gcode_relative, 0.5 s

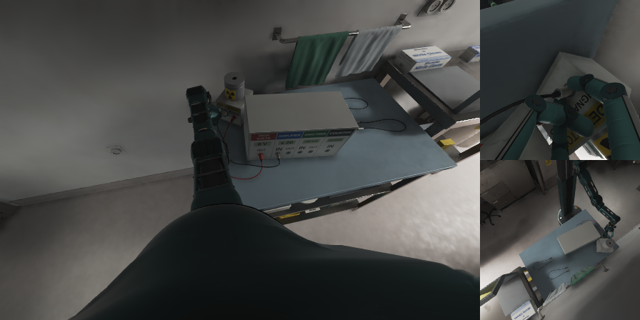R 734 -63 54, 57 -48 -67, 52 -42 74, 30, tips 0 30 107, 17 10 152, -17 10 152. Base. Camera 96 -15 693, 50 -11 -86, -22 -98 0

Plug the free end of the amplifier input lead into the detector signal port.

G91 G1 X-18.1 Y13.6 Z0.6 A-0.6 B-0.9 C0.9 S29.1
